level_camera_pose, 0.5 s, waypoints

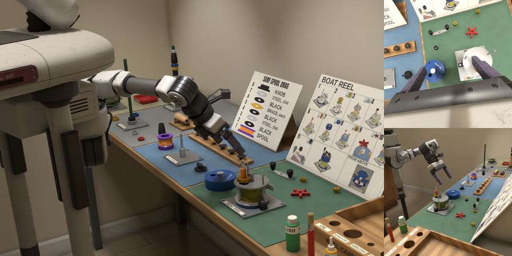R 59 588 1612, 51 81 27, 47 0 -88, 110. Camera 744, -2 31 95, 100 8 0
R515647653551581527547500412110

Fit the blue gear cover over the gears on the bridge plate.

R508666670560580508514500401110
